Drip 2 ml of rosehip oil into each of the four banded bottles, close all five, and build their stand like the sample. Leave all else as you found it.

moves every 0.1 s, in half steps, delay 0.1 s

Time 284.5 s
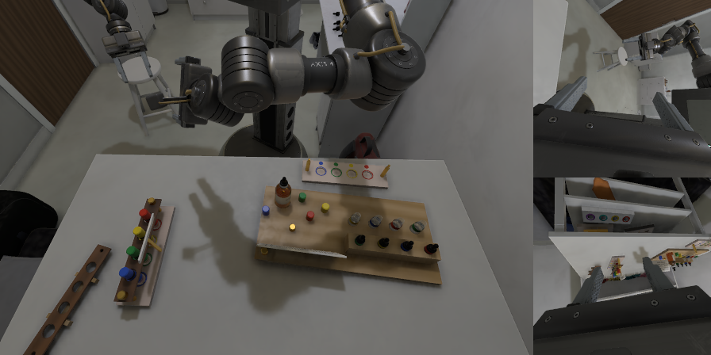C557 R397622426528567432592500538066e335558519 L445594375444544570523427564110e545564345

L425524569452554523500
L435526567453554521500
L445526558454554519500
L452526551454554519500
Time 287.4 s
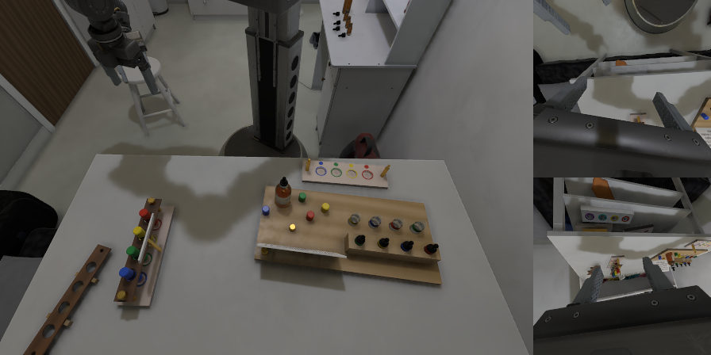C557 R398622424529567432592500539066e335558518 L409610397500600500595500468110e462520377

L505500496 B500500542
R504500498 B500500552
R504500498 B500500561
B500500566
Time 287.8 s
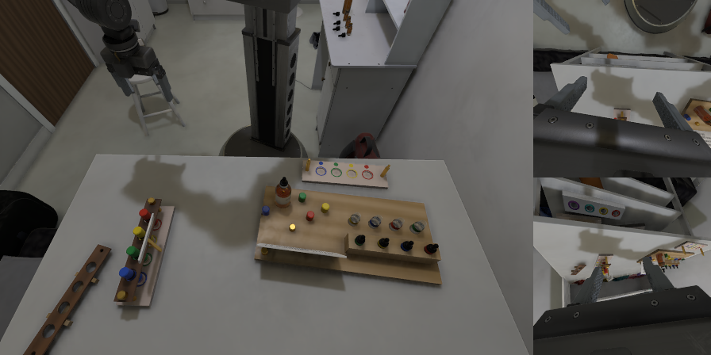C557 R407622412538567437586499552066e333558498 L422610387500600500598500481110e476520374

B500500573
B500500576
L503500499 B500500578
B500500577
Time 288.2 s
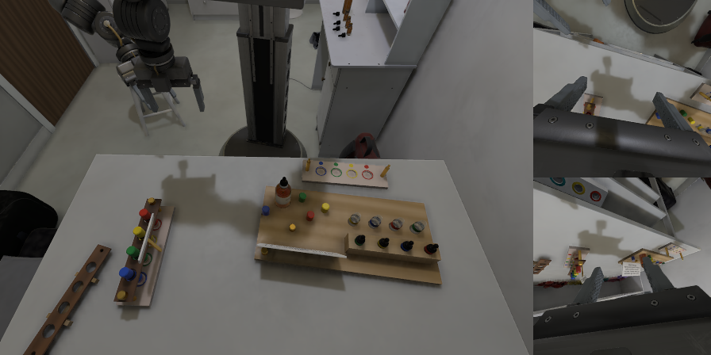C557 R426623395552567447572499569066e334558464 L446610374500600500600500503110e501520373

R502498501498500499500 B500500574
B500500572
R499500502 B500500567
B500500558
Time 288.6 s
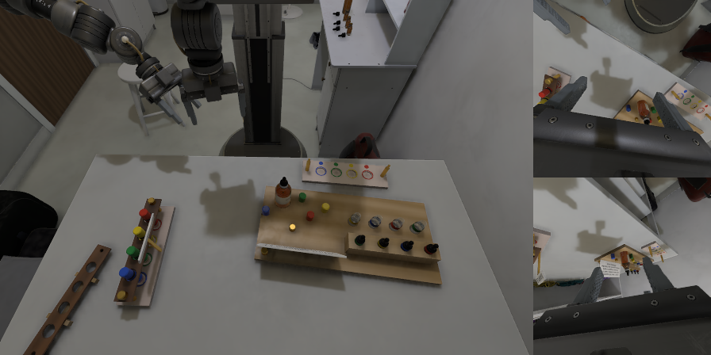C557 R448622383562567459555500584066e343558429 L473610367500600500597500525110e526520379

B500500548
L497498501 B500500539
B500500529
R497498501 B500500518
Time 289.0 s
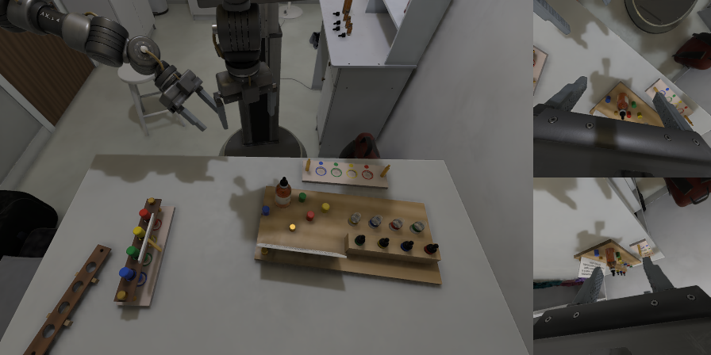C557 R463623378567567468543500590066e353558407 L489610365500600500592500539110e542520385

R497500501 L497500501 B502500507
R497500501 B512500505
B527500510
B541501517
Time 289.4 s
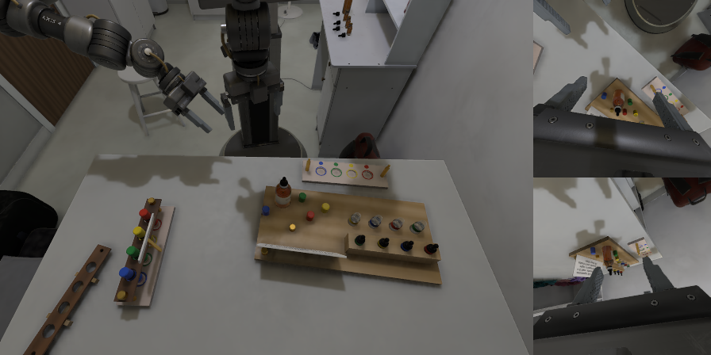C557 R466622375568566470540500592066e356558401 L493609363500600499591500541110e546520385

B550501521
B551501521
B546501519
B534501515
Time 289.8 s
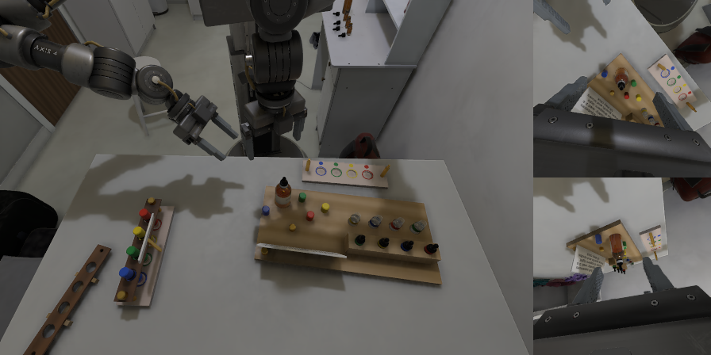C557 R477623351570567475534499594066e365558374 L505610341500600500588500547110e555520369

B519500507
hold
hold
hold
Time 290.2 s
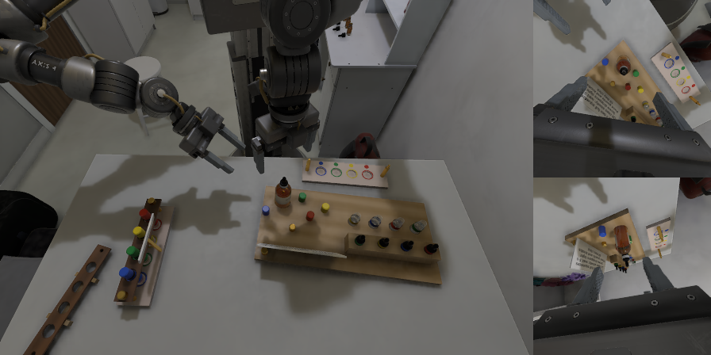C557 R481623345570567476532499595066e370558361 L509610335500600500587500549110e560520361

hold
hold
R513508494499502497500 L505510496500500500460
R527518493499502495500 L505518499500498500460e500500500
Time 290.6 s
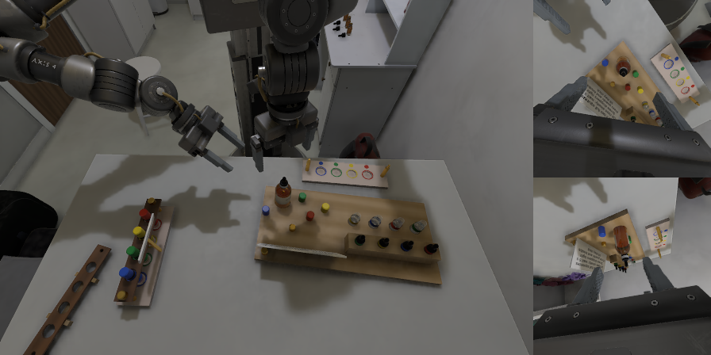C557 R481623345571567476533500595066e370558361 L509610335500600500587500549110e560520362

R550534485496504491500 L505534499500498500460e496504500
R572548475493508484500 L508550498500498500460
R579562472494508483500 L507560495502498501463
R572566475493508484500 L505560496
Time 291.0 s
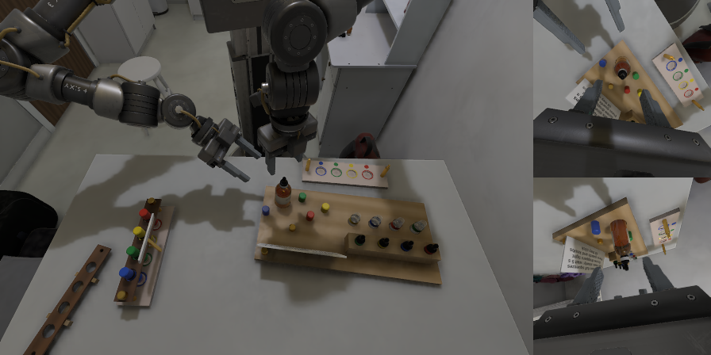C557 R493631341575559471536499593066e377569358 L510618335500600500587500550055e559523361

R551556484494506490500 L501546498
R526542495497504494500 L501528503498500499500
R510524499 L498512503
R503510499
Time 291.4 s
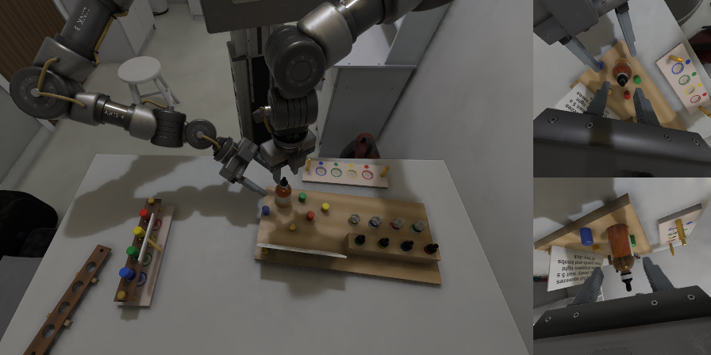C557 R502642338578553467539500592066e387583358 L511627334500600500587500550040e559530361

L501500498
L503500499
R502500501
hold
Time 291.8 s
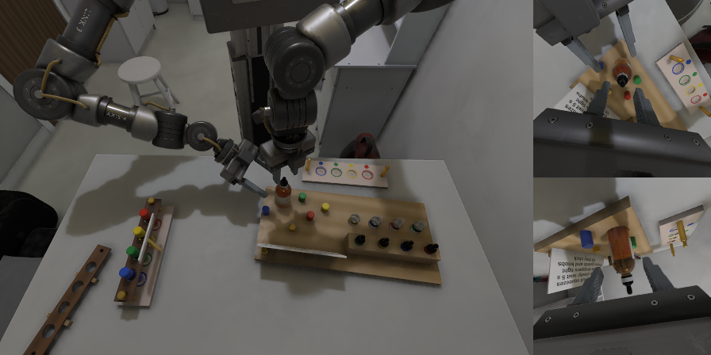C557 R503643338578553467540500592066e388585359 L511627334500600500587500550040e558530361

hold
hold
R506504497 L499508502
R515510495 L498518503
R527518490e530512488 L498534503
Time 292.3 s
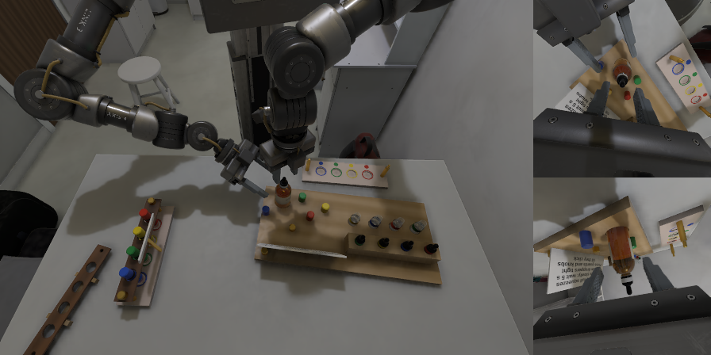C557 R503643338578553467540500592066e388585359 L510628335500600500587500550040e558531361

R537526485e541518485 L499542502
R540526484e542520488 L500538500
R532522489e536518491 L501528498
R520514493 L500514500
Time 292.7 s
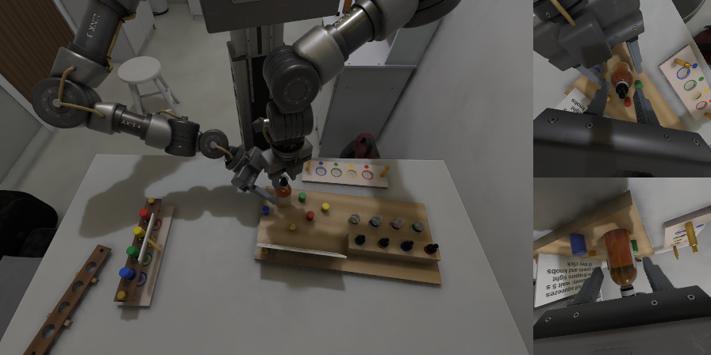C557 R510648335578553467539500592066e396588356 L510636335500600500587500550040e557536361

R508506498
hold
hold
R500500500500500500460 L502500501500500500460
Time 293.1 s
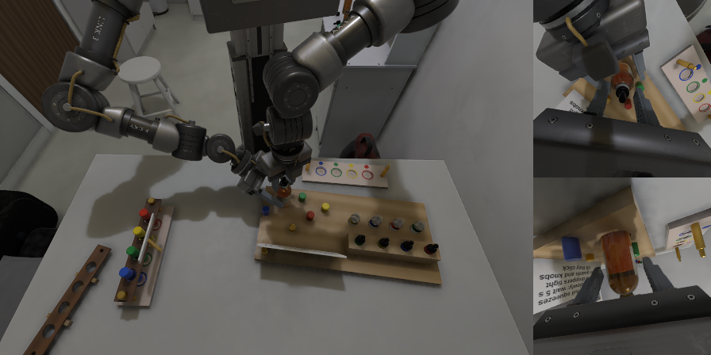C557 R513650334578553467540500592066e399590355 L510637335500600500587500550040e557538361

R500500500500500500460
R502500501500500500460
R502500501500500500460
R500500500500500500460
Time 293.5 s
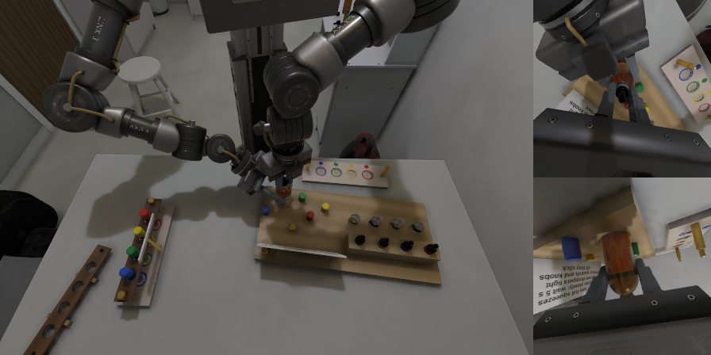C557 R513650334578553467540500592044e399590355 L510638335500600500587500550021e557538361

R500500500500500500490
R500500500500500500490
R500500500500500500490
hold
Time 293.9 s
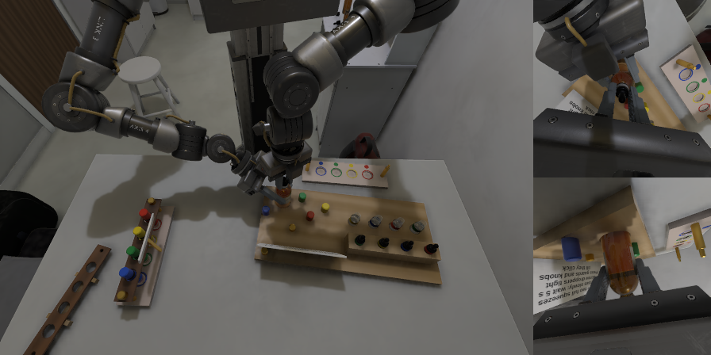C557 R513650334578553467540500592043e399590355 L510638335500600500587500550021e557538361

hold
hold
hold
L500500500500486500500
L500500500500466500500
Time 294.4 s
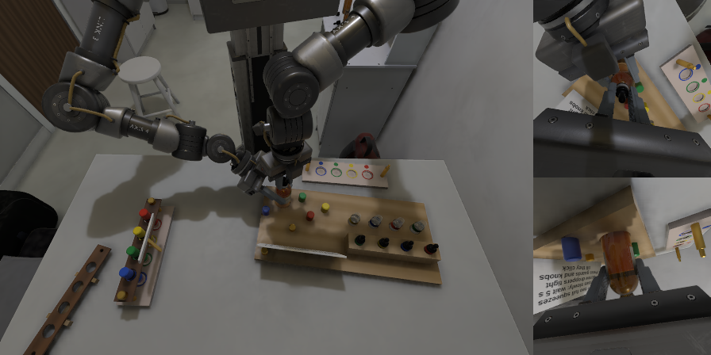C557 R513650334578553467540500592043e399590355 L510638335500600500587500550021e557538361

R500500500 L500500500500434500500
L500500500499408502500
L500498500499394502500
L500498500500390500500
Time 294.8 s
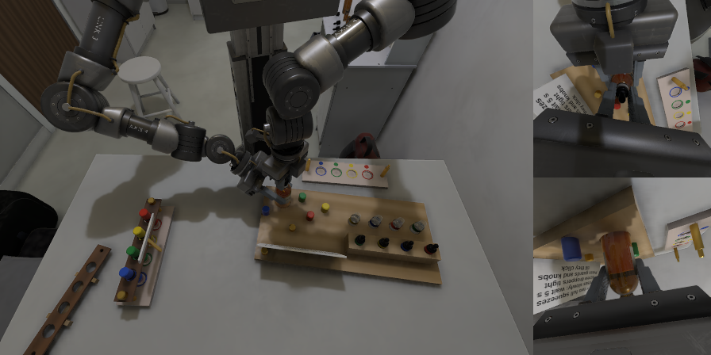C557 R513650334578553468538500592043e399590355 L510638335500600500558500581021e558541361

L500500500500390500500e504518500
L500500500500390500500e500504500
L500498500500392500500e498498499
L500498500500392500500e498496499
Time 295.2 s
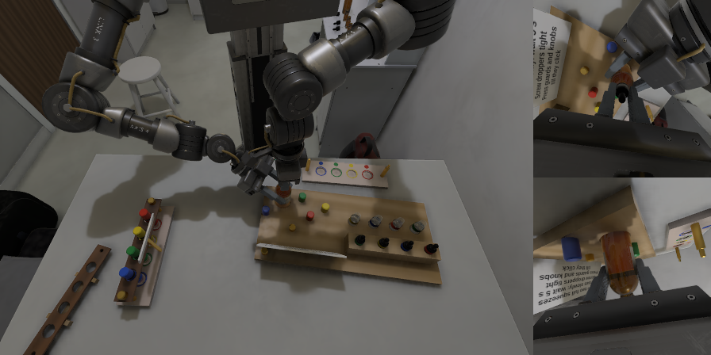C557 R513650334578553467540500592043e399590355 L510637335500600500480500598021e560545361

L500500500500392500500e498498499
L500498500500390500500e498498499
L500498500500388500500e498498499
L500500500500388500500
